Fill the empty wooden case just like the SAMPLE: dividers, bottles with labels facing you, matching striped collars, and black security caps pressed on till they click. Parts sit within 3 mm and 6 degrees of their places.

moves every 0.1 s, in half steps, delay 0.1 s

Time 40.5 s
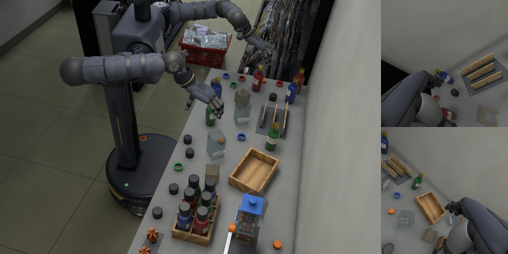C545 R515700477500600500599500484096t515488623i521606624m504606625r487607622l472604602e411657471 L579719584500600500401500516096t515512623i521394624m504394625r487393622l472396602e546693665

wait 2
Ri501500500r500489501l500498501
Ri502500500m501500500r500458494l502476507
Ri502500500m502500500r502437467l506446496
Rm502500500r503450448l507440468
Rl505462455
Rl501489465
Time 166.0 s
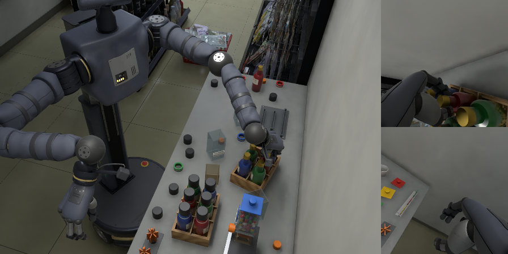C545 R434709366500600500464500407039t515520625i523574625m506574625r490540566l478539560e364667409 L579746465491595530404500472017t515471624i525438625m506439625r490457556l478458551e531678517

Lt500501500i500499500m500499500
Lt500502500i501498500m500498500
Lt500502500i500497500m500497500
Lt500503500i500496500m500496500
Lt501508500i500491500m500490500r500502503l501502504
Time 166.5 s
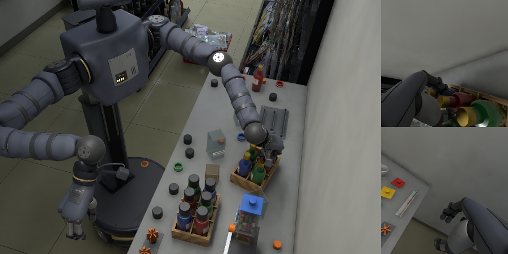C545 R434709366500600500464500407039t515520625i523574625m506574625r490540566l478539560e364667409 L579746465491595530404500471023t514474624i525436625m506436625r490457556l478458551e531678516

Lt501508500i500493500r500503504l500501503
Lt501504500i499495500m500495500r500502506l501502506
Lt500499500l500501503
Lt500498500l500500503
Lr500500502l500500502
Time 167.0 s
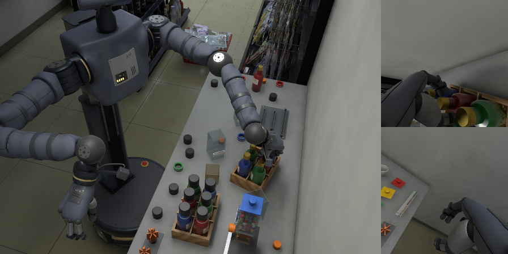C545 R434709366500600500464500407039t515520625i523574625m506574625r490540566l478539560e364667409 L579746465491595530404500471039t515481624i524427625m506427625r490460562l478461556e531678516

Lr500500502l501501502
Lr500500502l501500501
Lr500500502l501500501
L500496500
L500482500
L502464501t500501500i500499500m500499500
Re500500500 L507450508e509462511
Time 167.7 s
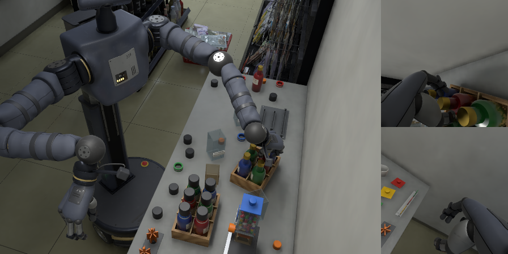C545 R434709366500600500464500407039t515520625i523574625m506574625r490540566l478539560e364667409 L579745465491595530404500472038t515480624i524427625m506427625r490460566l479461559e531677517

L517444517498498499500
L541448542498494499500
L565456570498490496500
L578464587496488495500
L578470594495486496500e538476567
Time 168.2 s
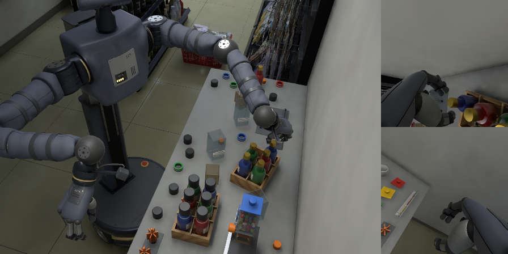C545 R434709366500600500464500407039t515520625i523574625m506574625r490540566l478539560e364667409 L588731473492596528405502468040t515481624i524426625m506426625r490460566l479461559e538668525

L574476599495486496500e534478569
L569480602496486495500e531486577
L562484608495486494500e529486583
L557488611495484494500e523486584
L551488617496484495500e517488585
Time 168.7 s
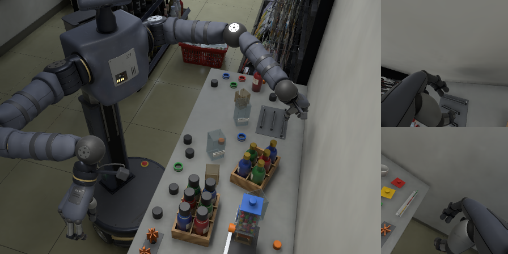C545 R434709366500600500464500407039t515520625i523574625m506574625r490540566l478539560e364668409 L608725501493597523411504455040t515481624i524426625m506426625r490460566l479461559e547663547

L541492620495484496500e513492591
L530494621494484495500e507494602
L521496624494484495500e500492604
L511500627494484495500
L501502627494484495500
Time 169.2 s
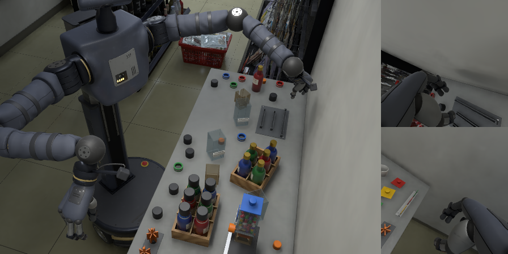C545 R434709366500600500464500407039t515520625i523574625m506574625r490540566l478539560e364667409 L618723534494599516419505441040t515481624i524426625m506426625r490460566l479461559e550660573

L490504626494484495500
L481506625494484495500
L470510622494484495500
L464512620494484498500
L459512614494486498500
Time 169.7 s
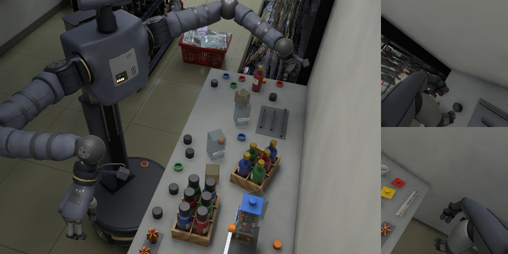C545 R434709366500600500464500407039t515520625i523574625m506574625r490540566l478539560e364667409 L615725568497600509429504430040t515481624i524426625m506426625r490460566l479461559e543664605

L454514603495488496500
L457514585497490498500
L464514570496492499500
L460518568496492499500
L457522573496490499500
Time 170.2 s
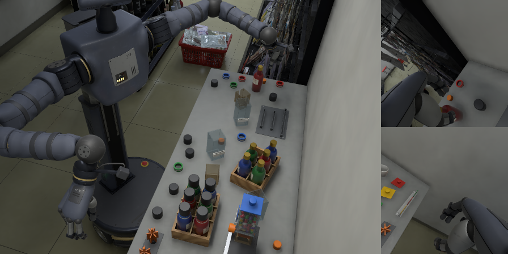C545 R434709367500600500464500407039t515520625i523574625m506574625r490540566l478539560e364667409 L604728595499600503437502422040t515481624i524426625m506426625r490460566l479461559e528674627

L458526568497492498500
L464528553497494498500
L476524532
L489520515
L496512505
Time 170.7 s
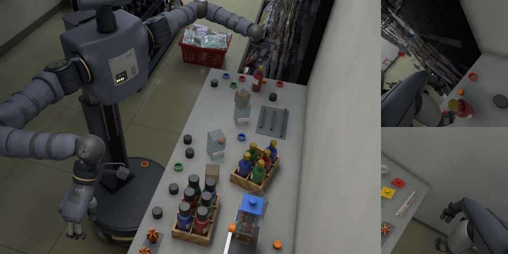C545 R434709367500600500464500407039t515520625i523574625m506574625r490540566l478539560e364667409 L594735610501600500442500418040t515481624i524426625m506426625r490460566l479461559e514682639

hold
hold
L500516500
L500534500t500496500i500504500m500505500
L502544501t500495500i500505500e506504495
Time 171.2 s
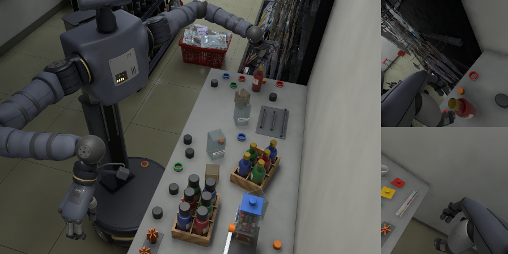C545 R434709367500600500464500407039t515520625i523574625m506574625r490540566l478539560e364667409 L593738611501600500442500418040t515481624i524426625m506426625r490460566l479461559e514682639

L502544501t500495500i500505500m500505500
L502534501t500496500i500505500m500505500
L499522502t500496500i500505500m500505500
Lt500496500i500505500m500505500
Lt500496500i500505500m500505500
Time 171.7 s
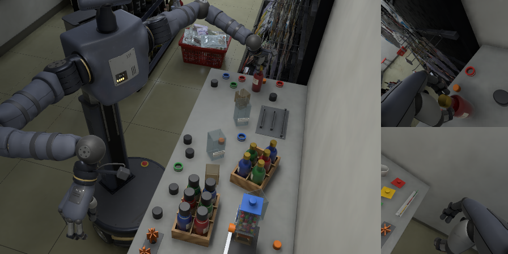C545 R434709367500600500464500407039t515520625i523574625m506574625r490540566l478539560e364667409 L594748611500600500442500418025t515474624i524434626m506434626r490460566l479461559e515682638

L500500500t499501500i500505500m500505500
Lt500497499i500502499m500502499
Lt501487496i499505498m500505497r500500498l500500499
Lt502478493i499508497m500508496r500500497l500500497
Lt502477493i498510497m499510496l501500497
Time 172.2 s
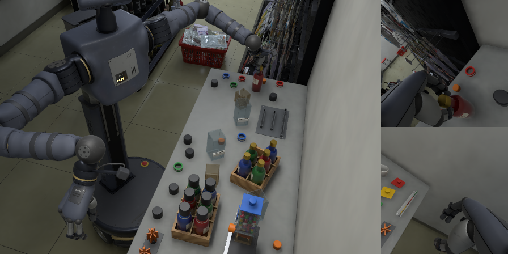C545 R434709367500600500464500407039t515520625i523574625m506574625r490540566l478539560e364667409 L594748611501600500442500418020t515472624i524437625m506438625r490460565l479461559e515682638

Li498511496r500500497
Lm499511495r500500497l501499498
Ll500500498
L500496500r500500497l500500498
L500486500m500510496l500500498
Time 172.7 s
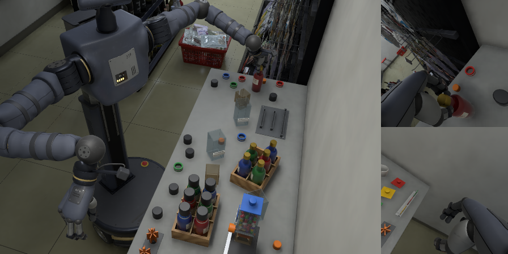C545 R434709366500600500464500407039t515520625i523574625m506574625r490540566l478539560e364667409 L594748611500600500442500418018t516471624i524438625m506438625r490460561l479460555e515682638

L500470500r500499497l500499498
L498444499
L498420493500502500500
L494406471500510500500r500499499l500499499
L490406446500520500500
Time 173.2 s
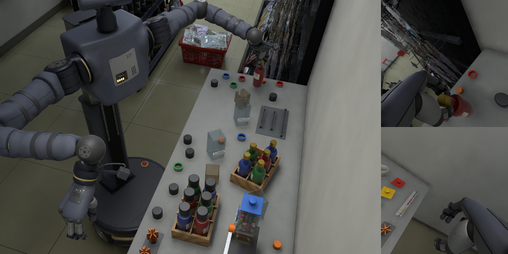C545 R434709367500600500464500407039t515520625i523574625m506574625r490540566l478539560e364667409 L594737611501600500442500419018t516471624i524437625m506438625r490459558l478460552e514682639

L487416419500530500500
L486426401500534500500r500499499l500499499
L483440391500536500500
L483452388500536500500
L483464398500532500500
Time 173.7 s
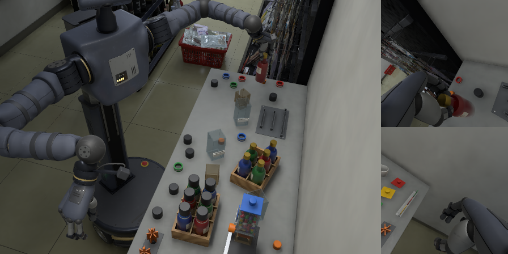C545 R434709367500600500464500407039t515520625i523574625m506574625r490540566l478539560e364667409 L590716588501600500422501438018t516471624i524437625m506438625r490458556l478458551e519678635

L485472412500526500500
L487480423500522500500
L488482425500520500500
L485482409499524502500
L483482391499526502500e543462445
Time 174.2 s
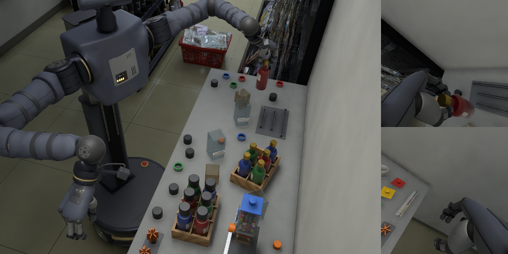C545 R434709367500600500464500407039t515520625i523574625m506574625r490540566l478539560e364667409 L586709564501600501409501459018t516471624i524437625m506438625r490458556l478458551e529672626

L481482380498526499500e546458434
L481484377498526499500e544456423
L479490376500524500500
L479492376500520500500
L479496376500518500500
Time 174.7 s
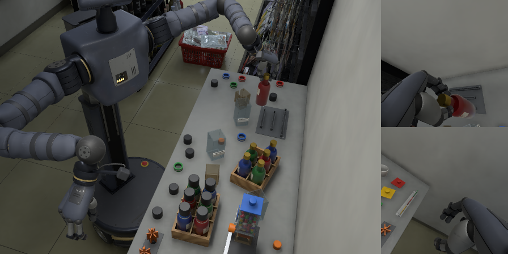C545 R434709366500600500464500407039t515520625i523574625m506574625r490540566l478539560e364668409 L581705531501600500402501482018t516471624i524437625m506438625r490458556l478458551e541661606

L481498377498516499500e527472396
L480498381498512499500e518474397
L481496390498510499500e512482402
L485496409498508499500e506490418
L488498432500506500500e501492434
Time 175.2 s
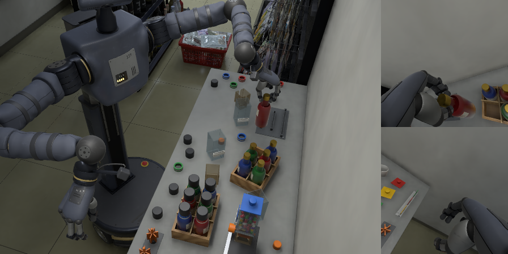C545 R434709366500600500464500407039t515520625i523574625m506574625r490540566l478539560e364667409 L576705498501600500400501496018t516470624i524437625m506438625r490458556l478458551e548654578

L493498455
L496496472
Lt501479493r499499499
hold
hold
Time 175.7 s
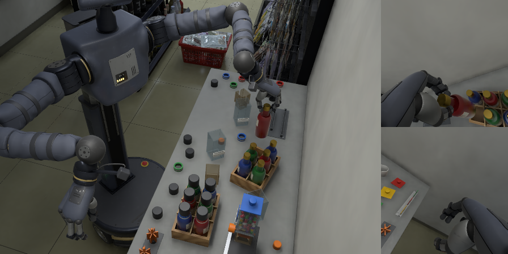C545 R434709366500600500464500407039t515520625i523574625m506574625r490540566l478539560e364667409 L574705485501600501400501499018t516470624i524437625m506438625r490458556l478458551e548653566

hold
L500512500498500499500
L500532500
L500564503497498500500
L500588503497496500500e508538496
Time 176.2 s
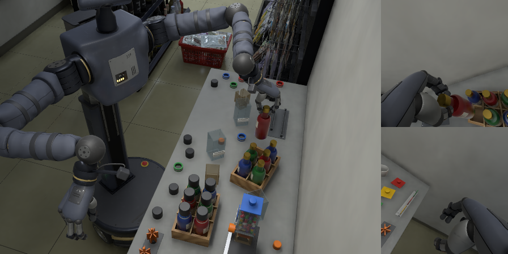C545 R434709366500600500464500407039t515520625i523574625m506574625r490540566l478539560e364667409 L574709486501600500400501499018t515470624i524437625m506438625r489457555l478458551e549655567

L500598503e507540490
L499594502e505540489
L497582500e503534485
L497568500e502532487
L499552502e501526491
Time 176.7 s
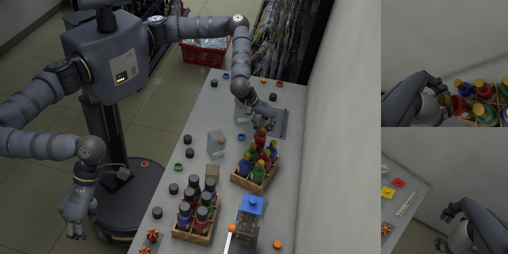C545 R434709366500600500464500407039t515520625i523574625m506574625r490540566l478539560e364667409 L574734486501600499400501497018t515470624i524437625m506438625r489457555l478458551e550666564

L500542503e501520496
L502526501e500514493
L500514500e500504497
L498504499e500500500
hold
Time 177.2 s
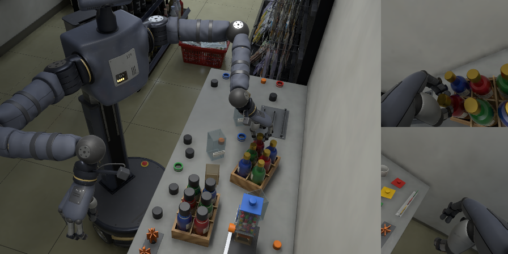C545 R434709366500600500464500407039t515520625i523574625m506574625r490540566l478539560e364668409 L574745486501600499400501497018t515470624i524437625m506438625r489457555l478458551e551670563

hold
hold
L499496502
L498496503
L498502503
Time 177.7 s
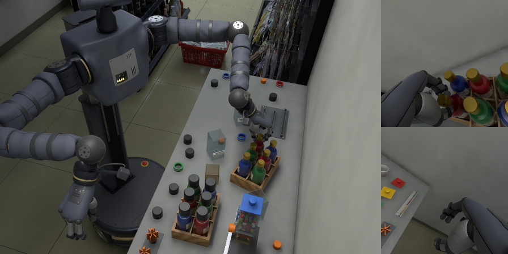C545 R434709366500600500464500407039t515520625i523574625m506574625r490540566l478539560e364667409 L574746486501600499400501497018t515470624i524437625m506438625r489457555l478458551e551671563

L499506502
hold
L499504502t501484495i499508497m500508496
Lt500494499i500503499m500503499
Lt500501500i500499500m500499500
Lt500502500i500498500m500498500
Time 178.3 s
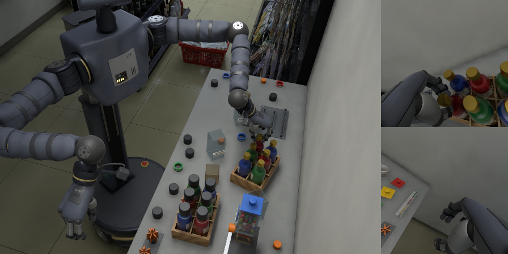C545 R434709366500600500464500407039t515520625i523574625m506574625r490540566l478539560e364667409 L574746486501600498400501497019t515471624i524437625m506437625r489457555l478458551e551671563

Lt500503500i499497500m500497500
Lt500504500i500496500m500496500
L500500500t500507500i500492500m500491500r500502504l501502503
Lm500493500r500501503l501503504
Lr500502506l500501504
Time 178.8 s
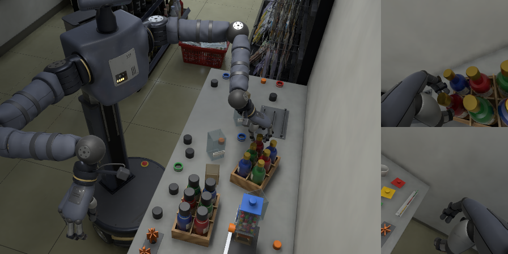C545 R434709366500600500464500407039t515520625i523574625m506574625r490540566l478539560e364668409 L574747487501600499400501497033t515477624i524429625m506429625r490458558l478459552e551671563

Li500499500l500500502
Ll500500502
Lr500500502
Lr500500502l501500502
Lr500500502
Lr500500502l501500502
L500496500r500500502
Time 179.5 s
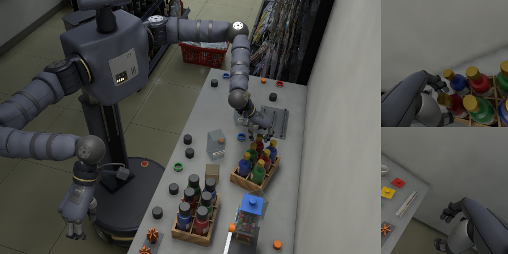C545 R434709366500600500464500407039t515520625i523574625m506574625r490540566l478539560e364667409 L574747487501600499400501497038t515480624i524427625m506427625r490460564l478460557e551671563

L500482500
L500466500l500501501
L502454494
L503452482502500501500
L510464453e493480458
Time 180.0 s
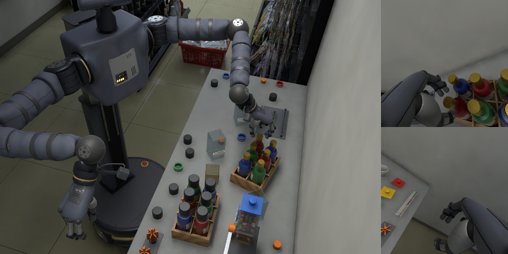C545 R434709367500600500464500407039t515520625i523574625m506574625r490540566l478539560e364667409 L574739486501600499400501497038t515480624i524427625m506427625r490460566l478461559e551669564

L514478423502502501500
L513490421
L511498434500502500500
L509500454500502500500
L506500475
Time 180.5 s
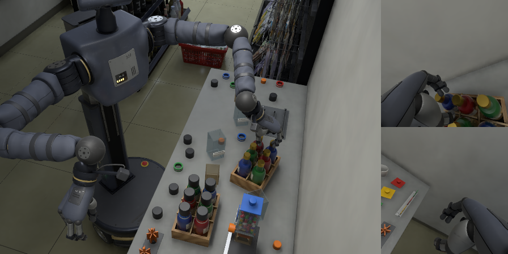C545 R434709366500600500464500407039t515520625i523574625m506574625r490540566l478539560e364668409 L577735468500600500400500498038t515480624i524427625m506427625r490460566l478461559e548668548

L503500490
hold
hold
hold
L500514503
L500530503
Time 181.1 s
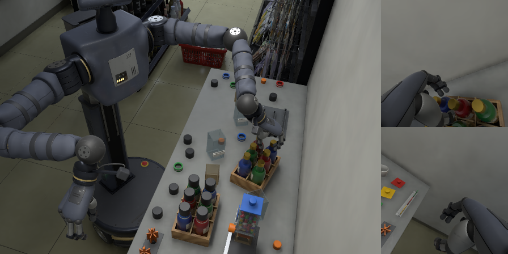C545 R434709366500600500464500407039t515520625i523574625m506574625r490540566l478539560e364668409 L578735465500600500400500499038t515480624i524427625m506427625r490460566l478461559e547668544

L502542501
L502546501e498516489
L499538502e499514492
L500520500e500512497
L500510500e498504499
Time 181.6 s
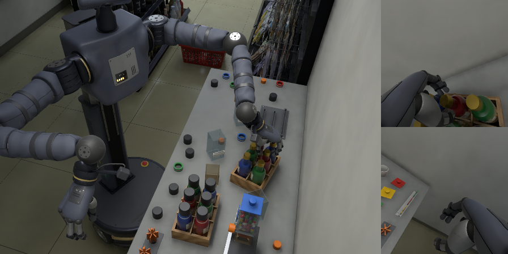C545 R434709366500600500464500407039t515520625i523574625m506574625r490540566l478539560e364667409 L578745466500600500400500498038t515480624i524427625m506427625r490460566l478461559e546673543

Le500500500
hold
hold
Lt500496500i500503500m500504500
Li500504500m500505500
